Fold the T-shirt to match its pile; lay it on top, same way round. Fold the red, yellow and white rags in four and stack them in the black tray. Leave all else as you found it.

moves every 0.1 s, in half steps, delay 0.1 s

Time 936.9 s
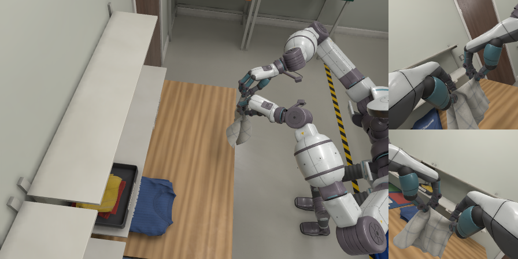C553 R580739481459589479411456488000t522555651i530572654m506568652e684733592 L577739455469589534580544459000t522448651i531429654m506428653e659735324

R502518492499514494500t502516493 L486518497497512495500
R502522490499518494500 L484522496497516493500
R502524490499522494500 L483524494497518493500
R503526488500522492500 L481524494497518493500
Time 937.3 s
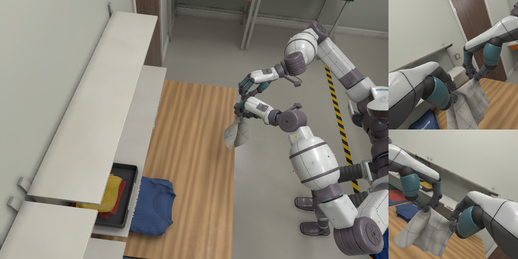C553 R580743480461590483408460499000t522555651i530572654m506568652e681731588 L574743454476591534577539449000t522448651i531429654m506428653e657739324

R503526486500522492500e479482473 L483526494495518493500
R501526486500522492500e478482470 L482526496495518493500
R501526486499520494500e478482469 L482526496495518495500
R501526486499520494500 L484526496495520495500
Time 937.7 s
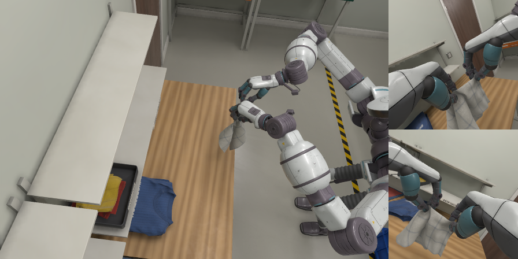C553 R581749477464593488407466515000t522555651i530572654m506568652e676728582 L571749453486593534571534438000t522448651i531429654m506428653e654743326

R501526486500522492500 L485528495495520495500
R501528486500522492500 L483528494497518495500e484516515
R500528484499522494500 L483528494497518495500
R500528484499522494500 L485526495495518495500
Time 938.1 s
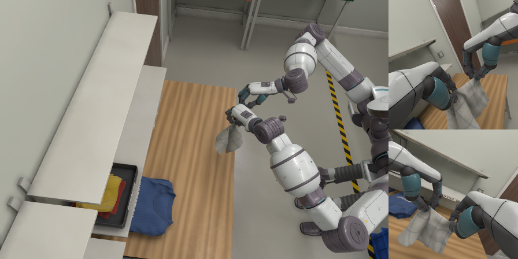C553 R581755475467594493409471530000t522555651i530572654m506568652e671726575 L567755452494594533562529427000t522448651i531429654m506429653e651748329

R498528483499522494500 L485526495495518495500
R498528481497522493500 L485526495495518497500
R499526479497522493500 L485526495495520497500
R499526477497524493500e474488453 L485526495493520496500
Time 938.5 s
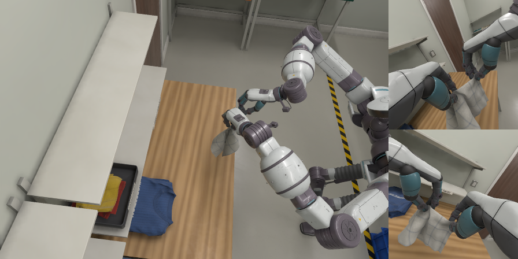C553 R581760471471595496413475543000t522555651i530572654m506568652e666726568 L565760451500595530553525419000t522448651i531429654m506429653e648751332

R499526475497524493500 L483526494493520496500
R499526475497524495500 L483526492495520497500
R497526475497524495500 L485526495495520497500
R496528472495524495500 L485528495493520496500e483506531
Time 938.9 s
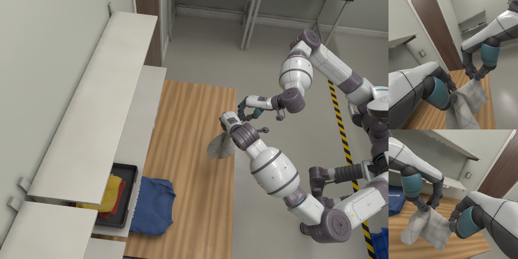C553 R581767466475597498423481560000t522555651i530572654m506568652e659725556 L562767449507597525539520410000t522448651i531429654m506429653e643755340

R496528472495524495500 L485528495492520498500e482504533
R497528475495524495500 L485526493492520498500e485504531
R498526473497522497500 L487526493492520498500
R499532475497522497500e483496455 L487530495493520496500
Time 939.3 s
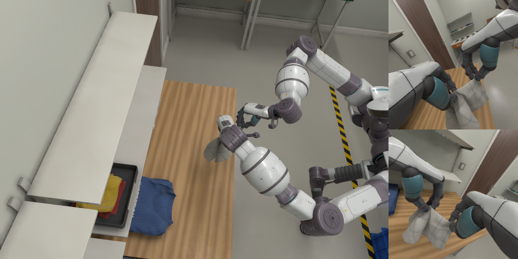C553 R581773460478598499434486574000t522555651i530572654m506568652e653727546 L559773447512598518525515404000t522448651i531429654m506429653e639757347

R497532475495522497500e492478455 L487530495494518499500
R497530477495520497500e491486459 L489532495494516499500
R499530477497518497500e492490463 L491530496494516499500
R499534479497516497500e494488464 L492534498494516499500
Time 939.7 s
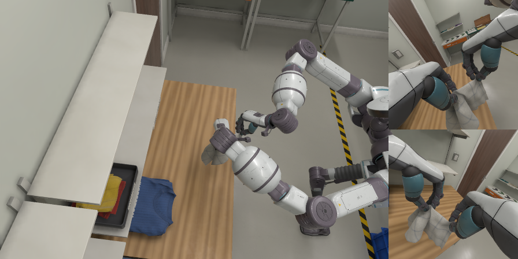C553 R581780455480598499446490584000t522555651i530572654m506568652e651724537 L556780446516598512512511401000t522448651i531429654m506429653e636759354

R496534483497516497500e491496465 L492536498494514501500
R497538485497516497500e487514475 L493538496494512501500
R497542485495514497500e484524478 L495542497494512499500
R497548485495514497500e484528480 L496548499494514499500
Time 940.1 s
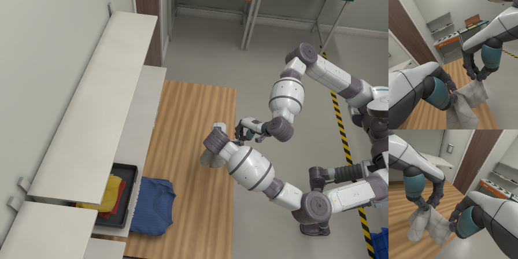C553 R580788451482598498457494590000t522555651i530572654m506568652e649726530 L555787445517598507502507400000t522448651i531429654m506429653e634761359

R497550485496514499500 L494550499494512501500
R497552487496512499500 L496548501496510501500
R498550489496510499500 L496550499496510501500
R497548493498508500500 L496548499496508501500
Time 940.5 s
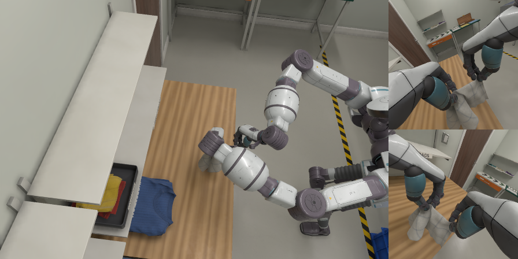C553 R580797448482598497465497594000t522555651i530572654m506568652e646732527 L554797444518598503494504400000t522448651i531429654m506429653e632765361

R497544497498504500500e492520492 L495544503e496514509
R498540510 L495540513e495508511
R499534524500500500500 L496534526
R497534540 L497532540
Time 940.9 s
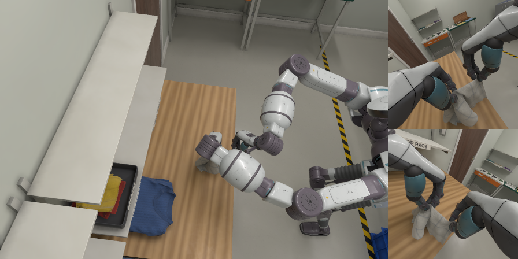C553 R579808449483598496468498595000t522555651i530572654m506568652e644738527 L553808446518598500490502400000t522448651i531429654m506429653e631769365

R494532552 L495530550
R494532552 L496532552
R495530548e508508537 L497532549
R497530542 L497532542
